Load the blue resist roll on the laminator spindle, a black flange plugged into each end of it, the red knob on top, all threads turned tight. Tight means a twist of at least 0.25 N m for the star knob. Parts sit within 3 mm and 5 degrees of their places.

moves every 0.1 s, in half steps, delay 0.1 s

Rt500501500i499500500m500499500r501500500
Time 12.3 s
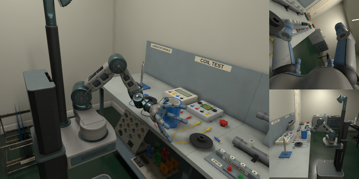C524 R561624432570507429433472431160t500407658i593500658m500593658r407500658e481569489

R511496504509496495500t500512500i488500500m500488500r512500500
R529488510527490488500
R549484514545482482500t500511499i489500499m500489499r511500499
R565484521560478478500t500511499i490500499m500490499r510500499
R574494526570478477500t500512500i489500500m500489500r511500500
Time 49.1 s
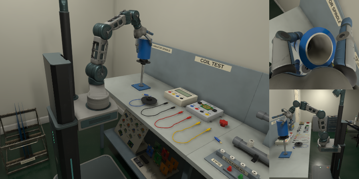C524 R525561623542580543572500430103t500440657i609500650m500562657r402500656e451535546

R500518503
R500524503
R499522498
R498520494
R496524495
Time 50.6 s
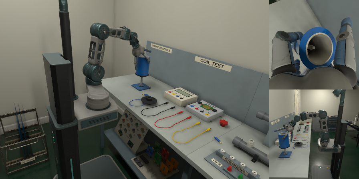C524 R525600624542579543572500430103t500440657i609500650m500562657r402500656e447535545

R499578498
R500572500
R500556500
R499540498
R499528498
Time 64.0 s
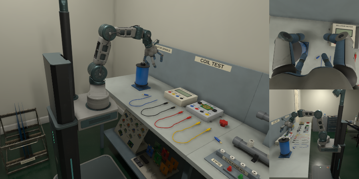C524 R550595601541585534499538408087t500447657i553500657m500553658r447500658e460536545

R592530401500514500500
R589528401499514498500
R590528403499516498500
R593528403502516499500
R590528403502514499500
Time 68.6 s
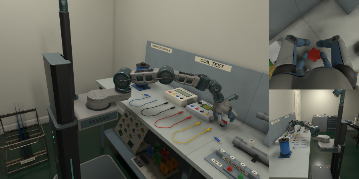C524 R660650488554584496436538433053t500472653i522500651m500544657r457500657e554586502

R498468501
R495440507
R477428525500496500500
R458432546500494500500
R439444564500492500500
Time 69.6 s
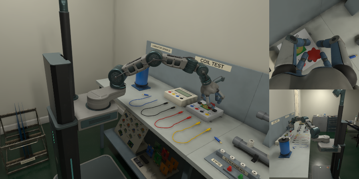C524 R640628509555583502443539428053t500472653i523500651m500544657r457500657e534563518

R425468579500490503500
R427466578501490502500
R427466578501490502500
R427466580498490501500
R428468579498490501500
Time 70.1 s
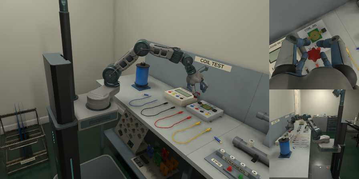C524 R620619530555583507449539423053t500472653i523500651m500544657r457500657e514552530

R428468579500490503500
R427466578501490502500
R427466578501490502500
R427466578498490501500
R427468578498490501500
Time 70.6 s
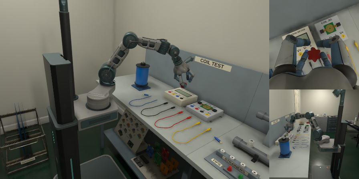C524 R601610551554583512457539419053t500472653i523500651m500544657r457500657e495543538

R427468580500490500500
R427466578501490502500
R427466578500490503500e440494519
R427466578498490501500
R425468579500490500500
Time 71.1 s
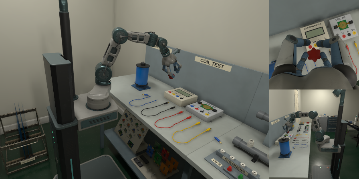C524 R581602572552584516464539415053t500472653i523500651m500544657r457500657e477539544

R428466579500490500500
R430468578500490500500
R427466580500490500500
R425466579498490501500
R427466578498492501500
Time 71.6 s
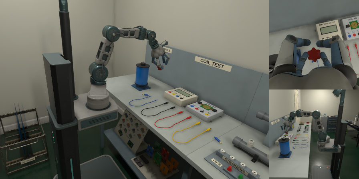C524 R561593593551583521472539412053t500472653i523500651m500544657r457500657e464537547

R428468579501490502500
R428468579501488502500
R427470578500486500500
R427474578500482500500
R433484572500474500500
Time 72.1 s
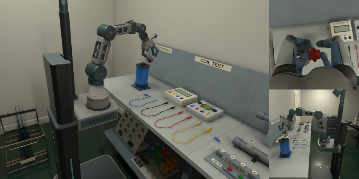C524 R542584614548584526481539410053t500472653i523500651m500544657r457500657e456537551

R445494559500468500500
R466510537500466500500
R484520516500468500500
R498518504501480502500
R502510499501492502500
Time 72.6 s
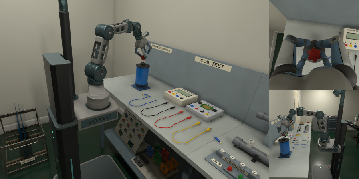C524 R529584628540584537506538408053t500472653i523500651m500544657r457500657e454536551

R502504499
hold
hold
hold
hold
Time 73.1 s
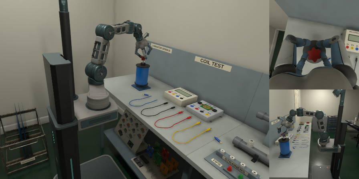C524 R529586628538584539509539408053t500472653i523500651m500544657r457500657e455536550

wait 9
R500502500
R501508502e497506505
R503514503
R501514502
R503512500
R502508499
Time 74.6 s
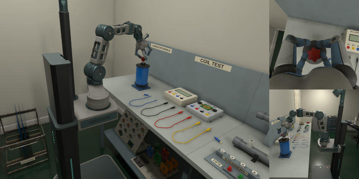C524 R530588628538584539509539408053t500472653i523500651m500544657r457500657e455537551

hold
hold
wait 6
R500502500
R500506500
R500506500
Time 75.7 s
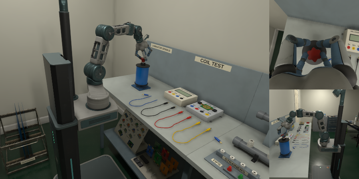C524 R530589628538584539509539408053t500472653i523500651m500544657r457500657e455537551

R500506500r521500494
Rt500495502i506500502m500484496r515500496
Rt500486503i517500505m500496499r503500499
Rt500481503i524500505m500504500r495500500
Rt500485502i520500504m500505500r494500500
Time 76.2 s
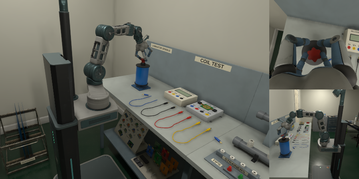C524 R530590628538584539509539408059t500466655i529500654m500544657r456500657e454537551

Rm500505500r495500500
Rm500504500
Rr499500500
Rm500501500
Ri501500500m500499500
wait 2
R502490499495498504500t500493500i507500500m500506500r494500500
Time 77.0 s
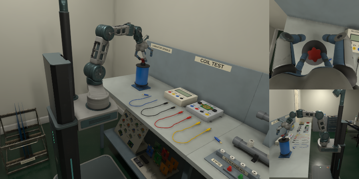C524 R530591628538584539509539408080t500451657i549500657m500550657r451500657e454537551

R502482499491498511500
R497482497483498517500
R495486494478496521500
R492494491474494525500
R492502488471494527500
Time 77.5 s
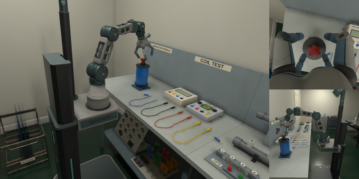C524 R528587627526592528507527404092t500444657i555500657m500555657r445500657e462539556

R492510491469494529500
R491516492469494526500
R495518494474494522500
R497520497479486518500
R500518500486452512500
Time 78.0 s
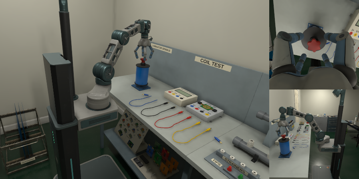C524 R526590624504600504510504401092t500444657i555500657m500555657r445500657e479545567

R500516500495416504500
R499512498500396500500
R499506498500392500500
R501504502500392500500
R501502502500394500500
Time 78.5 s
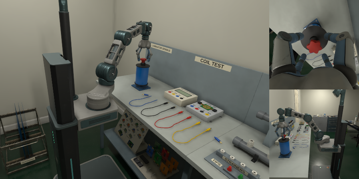C524 R526594624500600500579500438092t500444657i555500657m500555657r445500657e483546568

R500500500500394500500
R502500499500392500500
R502500499500392500500e502498496
R500498500500392500500
R497500500500394500500
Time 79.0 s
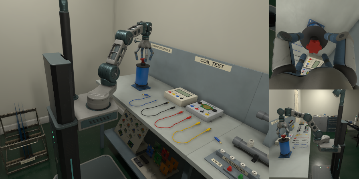C524 R526594624500600500595500532092t500444657i555500657m500555657r445500657e485545567

R502500499500394500500
R502500499500394500500
R498500501500392500500t500505500i495500500m500495500r505500500
R498500501500392500500
R502498499500392500500t500505500i495500500m500495500r505500500
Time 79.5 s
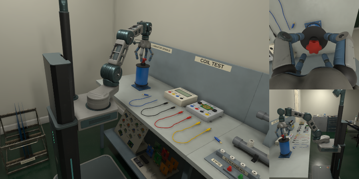C524 R526594624500600500526500597088t500447657i553500658m500554657r447500657e487544565

R502498499500394500500t500505500i495500500m500495500r505500500
R500500500500394500500t500501500i499500500m500499500r501500500
R500500500500392500500t500504500i494500499m500494499r506500499
R500500500500400500500t500502500i497500500m500497500r502500500e505500496
R500500500500436500500t500505499i492500499m500492499r507500499
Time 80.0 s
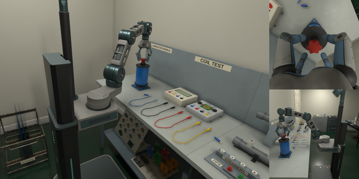C524 R526594624500600500434500575076t500452657i547500657m500547657r453500657e491543563

Rt500501500i499500500m500499500r501500500
Ri501500500m500501500r499500500
Rr498500501
hold
Rt500511500i489500500m500489500r511500500
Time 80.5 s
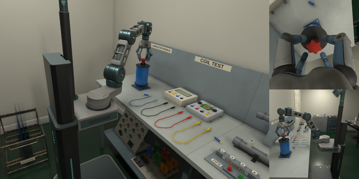C524 R526594624500600500421500561073t500454657i545500657m500546657r454500657e491544563

Rr512500500
Rt500512500i489500500m500489500r512500500
Rt500512500i489500500m500489500r512500500
Rt500505500i499500500m500496500r504500500
Rt500501498i494500497m500497498r506500497
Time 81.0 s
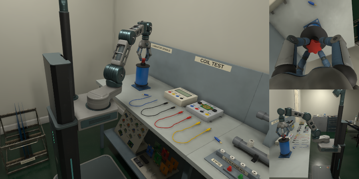C524 R526594624500600500421500562045t500468658i535500658m500532657r466500658e491543563

Rt500506496i486500494m500490495r514500494
Rt500511495i479500492m500484493r520500491
Rt500510496i480500492
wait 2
R499500498m500487495
R499500498500526500500
R500500500500572500500
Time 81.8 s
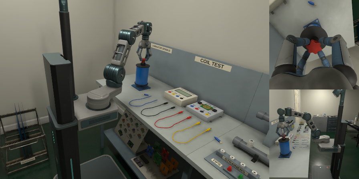C524 R526594624500600500421500562043t500469656i534500657m500530656r467500657e491543563

R500500500500606500500
R499500498500618500500
R499500498500618500500
R499500498500618500500
R499500498500620500500
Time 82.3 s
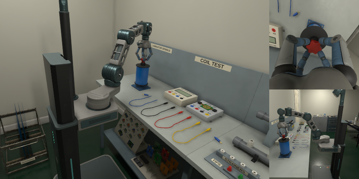C524 R526594624500600501497499600043t500469656i534500657m500531656r466500657e488543564

R499500498498620501500
R499500498498618501500
R499500498500618500500e483506511
R499500498500592500500t500505499i490500497m500493498r510500497
R497500500500544500500t500501500i499500500m500501500r499500500
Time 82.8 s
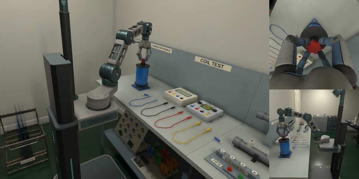C524 R526594624500600500587500549043t500469656i534500657m500531656r467500657e486544566

R500498500500508500500t500498500i502500500m500502500r498500500
R500498500500494500500t500496500i504500500m500504500r496500500
Rt500489500i510500500m500511500r490500500
Rt500477501i522500500m500524501r478500500
Rt500475501i523500500m500526501r476500500
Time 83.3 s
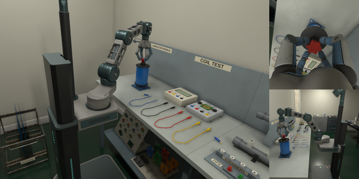C524 R526594624500600500594500533054t500463657i539500657m500536656r461500657e485545567

R500500500i517500500r483500500
hold
hold
R504498486t500499500
R511498473
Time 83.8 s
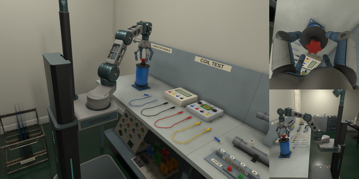C524 R526594624500600500594500533104t500438658i561500657m500561657r438500658e485545567

R523498465
R537500466
R548500467
R551500465
R535500452
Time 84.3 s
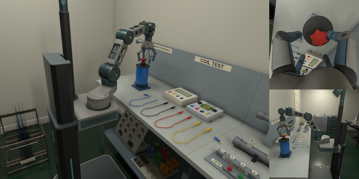C524 R533594616500600500594500533105t500438658i565500657m500562657r438500658e487543562

R515500440i493500500
R481500440i490500501
R451500452i489500501e443476470
R429500479i493500500e431486490
R431500508e438496508
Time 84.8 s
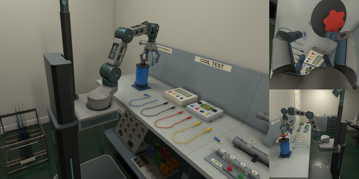C524 R536594603500600501595499531105t500438658i559500658m500562657r438500658e483538554

R446502532i504500500e466502518
R465502551i508500501e503504519
R495504562i512500501e541508518
R526504559i515500500e559516526
R553502541i514500500e560524531
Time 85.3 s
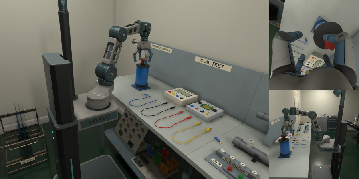C524 R523594611500600500594500535105t500438658i554500657m500562657r438500658e477539557

R564502517
R558500488
R547500463i497500500
R523500447i493500500
R495500441i491500501
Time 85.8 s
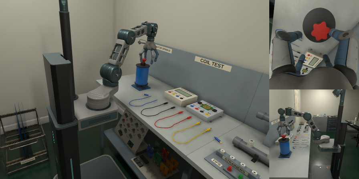C524 R537594613500600500594500533105t500438658i572500657m500562657r438500658e490542560

R465498449i488500501e447476471
R436498465i488500501e425488495
R425498498i495500500e427496512
R434504524e450500516
R459506545i506500500e492500515
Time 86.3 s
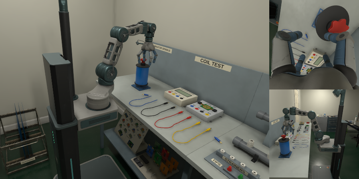C524 R530594603500600500595500532105t500438658i554500657m500562657r438500658e476539555

R483506557i511500500e532500507
R514506559i515500501e568506503
R544504552i517500501e577516513
R563500525i511500500e568522521
R564496501
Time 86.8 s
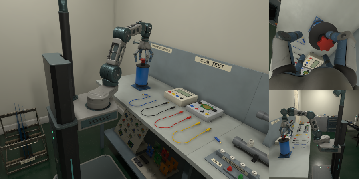C524 R527595615500600500594500534105t500438658i565500658m500562657r438500658e485540558

R549498474i499500500
R535500455i495500500
R508500441i491500501
R477500441i486500501
R447498456i485500501e460474450
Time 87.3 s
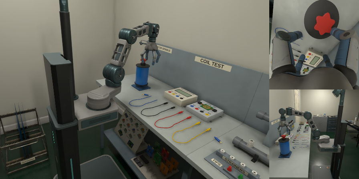C524 R539595609501600501595499531105t500438658i574500657m500562657r438500658e491540554

R429500481i491500500
R435502513i499500500
R444502537i504500500
R467502554i508500500
R496502564i513500501
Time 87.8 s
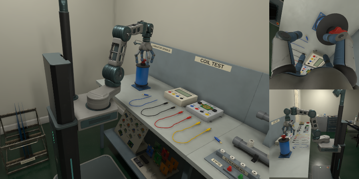C524 R526594605500600500595500532105t500438658i550500657m500562657r438500658e482536548

R529502559i516500501
R557504546i516500500
R566504510i508500500
R558500482i502500500
R542500459i498500500
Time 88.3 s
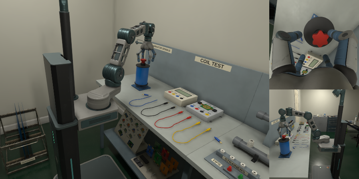C524 R532595616500600500594500534105t500438658i570500657m500562657r438500658e490541559

R520500446i495500500
R489498444i491500501
R460498447i488500501
R432498469i489500501
R426498500i497500500
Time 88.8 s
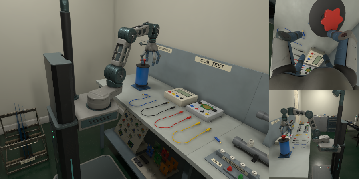C524 R537595604500600501595500530105t500438658i562500658m500562657r438500658e489537549

R441502529
R458504549i506500500
R485504560i511500500
R512504566i516500501
R526502565i517500500
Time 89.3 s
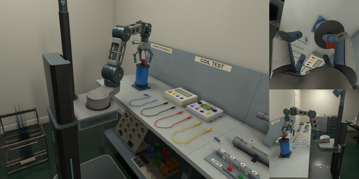C524 R523595609500600499594500534105t500438658i551500657m500562657r438500658e482537551

R525504555i510500500
R503500544i502500500
R488500536i497500500
R490500522
Ri496500500
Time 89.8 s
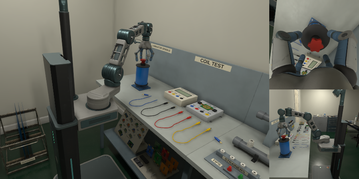C524 R526595623500600500594500533105t500438658i566500657m500562657r438500658e489543563

Ri498500500
hold
hold
R500502500500450500500t500511500i489500500m500490500r510500500
R500502500500400500500t500503500i494500500m500494500r505500500
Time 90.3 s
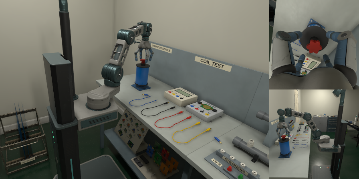C524 R526595624500600500594500533105t500438658i563500657m500562657r438500658e488543564

R502500499500380500500t500503500m500496500
R500500500500380500500t500504500i495500500m500495500r505500500
R500500500500380500500t500506499i493500499m500493499r508500499
R500500500500380500500t500504500i496500500m500496500r504500500
R500500500498378501500t500512500i488500500m500488500r512500500
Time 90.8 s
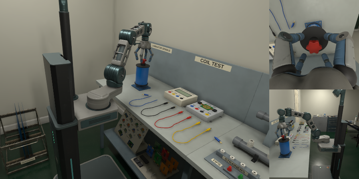C524 R526595624501600500521500598087t500447657i553500657m500553657r447500657e492543561

R500500500498378501500t500512500i488500500m500488500r512500500
R500500500500380500500t500512500i488500500m500488500r512500500
R500500500500388500500t500512500i488500500m500488500r512500500
R500500497500428500500t500512500i489500500m500489500r512500500
R500500500500472500500t500511500i489500500m500488500r512500500e507502496
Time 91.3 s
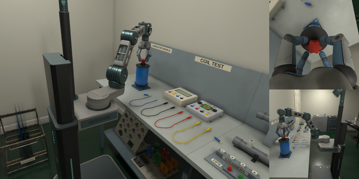C524 R526595624501600500423500564055t500463658i538500657m500538657r462500657e495544560

Rt500501500i501500500m500495500r499500500
R500500500501508502500t500504498i495500498m500497498r506500497
R500502500501548502500t500509496i487500495m500489495r515500494
R500500500500590500500t500514494i479500492m500482492r522500491
R500500500500612500500t500514494i478500491m500481492r522500491
